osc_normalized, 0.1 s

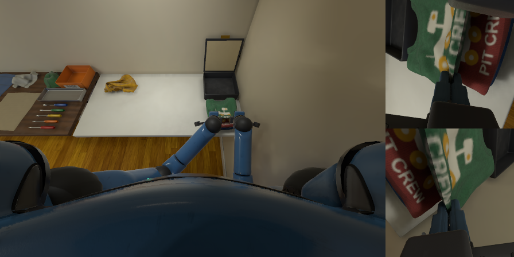R 519 -266 119, 65 -17 -74, 75 0 66, 6. L 517 -130 119, 65 -17 -74, -75 0 -66, 6. Base. Head 0 63. Camera 93 0 796, 46 0 -89, 0 -100 0

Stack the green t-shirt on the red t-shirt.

[-0.015, 0.001, -0.030, 0.000, 0.000, 0.000, 1.00, -0.017, 0.002, -0.023, 0.000, 0.011, -0.012, 1.00, 0.000, 0.000, 0.000, 0.000, 0.000]
